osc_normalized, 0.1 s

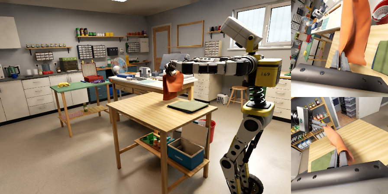R 683 -135 307, 31 83 -46, 92 -39 -9, 4. L 694 73 308, 68 -49 -55, -62 1 -78, 6. Base. Camera -259 1358 549, 67 -69 -27, -72 -69 -5

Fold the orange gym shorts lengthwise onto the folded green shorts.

[0.012, -0.003, -0.008, 0.001, 0.001, -0.004, 0.98, 0.008, -0.003, -0.012, 0.000, 0.000, 0.000, 0.90, 0.000, 0.000, 0.000]
